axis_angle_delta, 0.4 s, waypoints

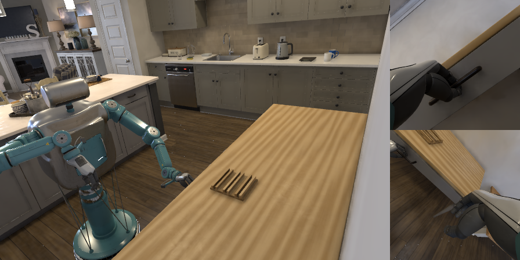R 487 -198 1003, -15 -1 -99, 99 1 -15, 35, tips 15 22 124, 21 72 125, 4 72 125. L 725 200 767, 83 -14 -53, -54 1 -84, 0, tips 15 -42 123, 20 -51 123, 5 -48 123. Base. Camera 1412 -599 1616, -56 71 -43, 81 58 -11

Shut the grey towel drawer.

right position: 0.0 0.0 0.0; gripper: 3.6; thumb: 0.0 -0.1 0.0; index: 0.0 0.0 0.0; middle: 0.0 0.0 0.0
left position: 1.1 0.0 0.4; rotation: -0.37 0.33 -0.87 0.6; thumb: 0.2 -1.6 -0.7; index: 0.0 0.8 -0.4; middle: 0.0 0.2 -0.1
base: 0.0 -0.1 0.0
